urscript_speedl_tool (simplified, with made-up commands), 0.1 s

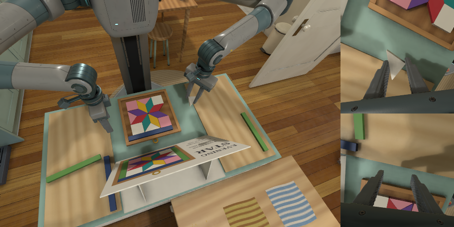R -232 625 312, 2 100 -4, -38 5 93, 62. L 137 624 455, -9 100 -2, -79 -6 61, 35. Base. Camera 701, 5 86 51, 100 -5 0

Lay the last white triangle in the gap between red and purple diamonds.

right: speedl(in_tool([0.111, -0.081, 0.002, -0.04, 0.01, -0.07]), a=5)
right: rq_move(132)
left: speedl(in_tool([0.068, 0.071, 0.010, -0.08, 0.09, -0.71]), a=5)
left: rq_move(255)
set_base([0.000, 0.000, 0.00])
